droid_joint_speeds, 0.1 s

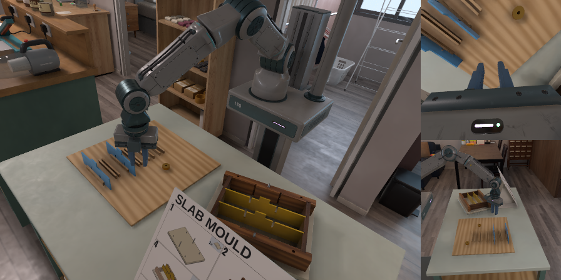R joints -10 56 -25 75 22 55 -62, 674 -54 919, -4 -5 -100, -70 71 -1, 25. Torso joints 590. Base. Camera 1005 471 1454, -63 -50 -59, -67 74 9

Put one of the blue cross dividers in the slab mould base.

[0.01, 0.66, -0.44, -1.08, -0.72, 0.60, -0.85, 0.77, 0.000, 0.000, 0.000, 0.00]
